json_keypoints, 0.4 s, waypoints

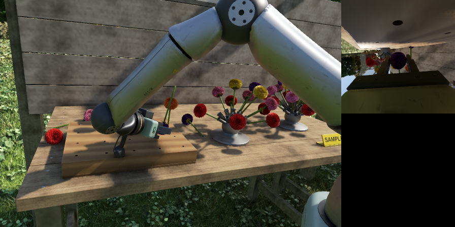R 569 -29 81, -11 -93 -36, 99 -11 0, 43. Base. Camera 205 537 349, 49 -82 -30, -84 -53 8
{"arm": {"points": [582.3, 82.6, 124.5, 537.8, -24.9, 81.3, 600.9, -32.1, 81.0]}, "base": [0.0, 0.0, 0.000]}

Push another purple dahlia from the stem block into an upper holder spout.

{"arm": {"points": [581.9, 82.3, 152.6, 539.5, -25.4, 109.4, 598.2, -32.2, 109.1]}, "base": [-0.1, 0.0, 0.000]}
